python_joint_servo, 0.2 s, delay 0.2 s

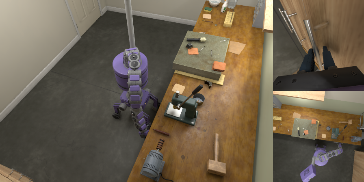R joints 54 32 6 18 -49 -9 80, 410 -524 539, 52 -31 -80, 84 3 54, 26. Torso joints 35. Base. Camera 711 -1135 2198, -31 52 -79, 90 43 -7
arm.servo_j([0.946, 0.555, 0.100, 0.313, -0.855, -0.164, 1.396])
arm.gripper.move(0.026)
torso.move(0.035)
base.move(0.000, 0.000, 0.000)

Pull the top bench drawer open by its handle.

arm.servo_j([0.947, 0.555, 0.100, 0.313, -0.856, -0.164, 1.395])
arm.gripper.move(0.000)
